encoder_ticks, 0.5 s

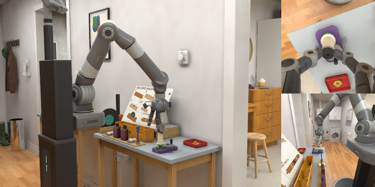R joints 78 26 45 122 -40 50 -95, 402 -277 135, 0 0 -100, 39 92 0, 18, tips 0 -22 175, 30 118 163, 0 19 178, -30 118 163. Torso joints 756. Camera -768 -1559 501, 62 78 -9, 78 -63 -1
2939,2339,2563,3439,1589,2611,967,18,0,-22,175,30,118,163,0,19,178,-30,118,163,756

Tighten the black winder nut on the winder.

2828,2301,2431,3438,1691,2586,1554,4,0,-13,172,30,102,173,0,4,172,-30,102,173,756
